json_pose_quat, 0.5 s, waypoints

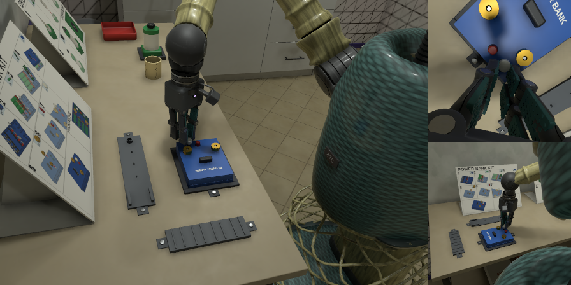R 561 -130 62, 0 0 -100, 82 57 0, 14. Camera 743 566 609, -28 -73 -62, -95 29 9
{"arm": {"position": [0.561, -0.130, 0.062], "rotation": [0.002, -0.464, -0.886, -0.001], "gripper": 0.014}}

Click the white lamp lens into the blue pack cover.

{"arm": {"position": [0.562, -0.131, 0.054], "rotation": [0.002, -0.468, -0.883, -0.002], "gripper": 0.000}}
